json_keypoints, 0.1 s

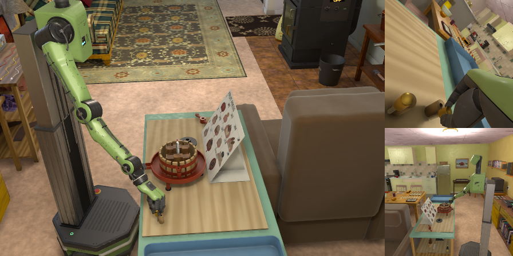R 572 -470 68, 6 -28 -96, 96 -25 13, 3, tips 15 34 124, 16 60 125, 6 44 67, -10 41 58. Base. Camera 990 -1576 1292, -19 80 -57, 98 22 -1
{"arm": {"points": [565.0, -435.7, 182.7, 561.0, -466.7, 66.2, 583.4, -472.4, 69.3], "thumb": [15.0, 33.7, 123.6], "index": [16.0, 59.8, 124.9], "middle": [6.4, 44.3, 66.5], "ring": [-9.7, 41.2, 57.7]}, "base": [0.0, 0.0, 0.000]}

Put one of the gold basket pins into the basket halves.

{"arm": {"points": [564.9, -435.7, 195.0, 562.7, -467.3, 78.8, 581.9, -472.3, 81.5], "thumb": [18.1, 61.0, 112.2], "index": [20.7, 33.5, 112.7], "middle": [6.4, 44.3, 63.6], "ring": [-9.7, 42.0, 56.6]}}
